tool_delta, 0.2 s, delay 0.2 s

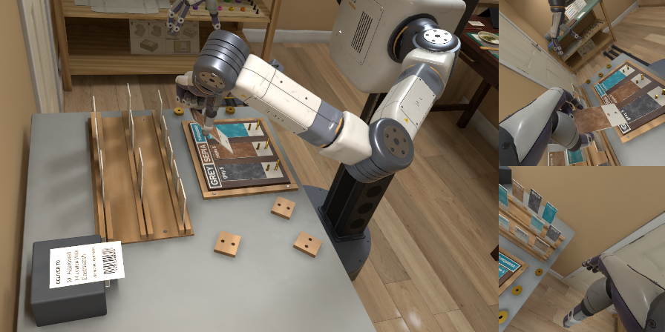R -47 539 1086, 0 100 0, -95 0 -30, 96, tips 15 -12 123, 21 106 124, 4 106 125, -13 107 122, -28 104 102. L -1 545 722, -1 100 0, 29 0 -96, 32, tips 15 -15 124, 15 -80 125, 6 -45 66, -10 -42 59, -22 -40 54. Camera 731, 11 67 74, 99 -17 0

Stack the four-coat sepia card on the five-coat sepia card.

R500500500 L569446554501551499485t500494499i500506499m500500500r500500500l501500501
